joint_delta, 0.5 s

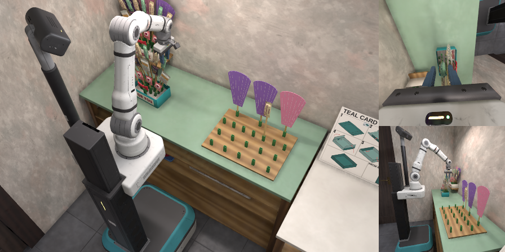R joints -13 16 111 7 51 103, 519 124 323, 1 10 -99, -100 8 -1, 31. Torso joints 594. Base. Camera -595 -819 1566, 50 37 -78, 54 -84 -5

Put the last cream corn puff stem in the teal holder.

R545456475496571463507 B500500500
